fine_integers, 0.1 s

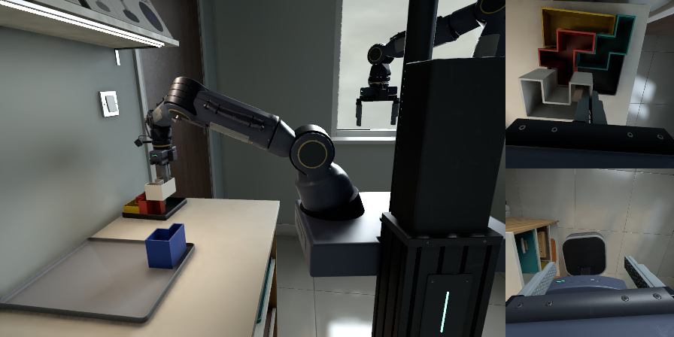R 368 -84 298, 0 0 -100, 0 -100 0, 110. L 343 674 113, 0 0 -100, 98 -21 0, 2. Base. Camera -675 338 431, 96 2 -27, 1 -100 -3
36773,-8406,29843,31403,1,-34,11000,34294,67393,11251,24426,19745,-72,195,0,0,0

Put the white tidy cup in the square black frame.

36757,-8392,29852,31410,3,-22,11000,34219,67417,10932,24423,19760,-108,20,0,3,0
